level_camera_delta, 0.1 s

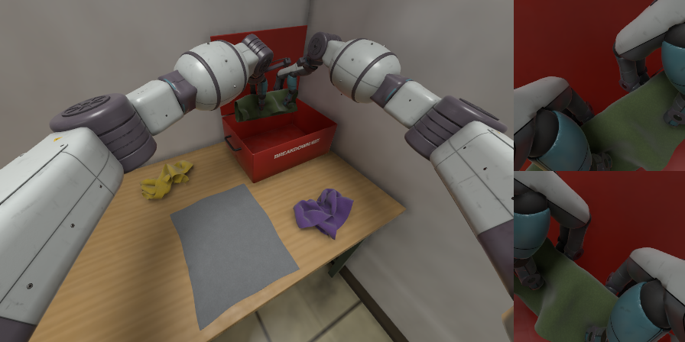R 113 388 819, -11 99 -4, -59 -3 81, 15, tips 25 41 152, 29 79 154, 6 73 153. L 14 389 780, 11 99 4, 23 1 -97, 10, tips 23 -45 151, 30 -78 154, 7 -74 153. Base. Head -12 45. Camera 1422, 0 71 71, 100 0 0

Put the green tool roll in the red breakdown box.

R506526514501498500486t500521492i500483495m500496498 L504523513502499501490t501481493i499515495m500504498 B500500500
